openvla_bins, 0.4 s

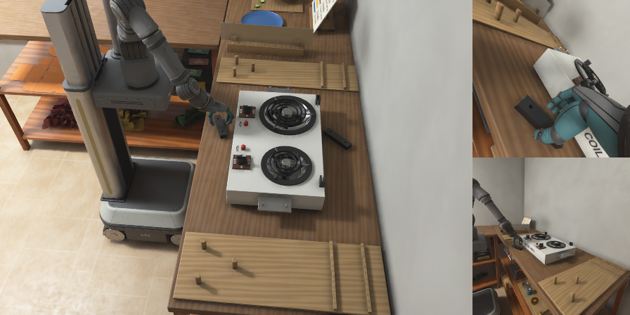R -60 -130 1610, 0 67 75, 97 -19 17, 41, tips 13 12 105, 18 67 105, 3 66 106. Base. Camera 1140, 0 -67 -74

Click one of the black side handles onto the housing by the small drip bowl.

128 131 132 128 128 128 131 128 128 128 128 128 128 128 128 128 128 128 128
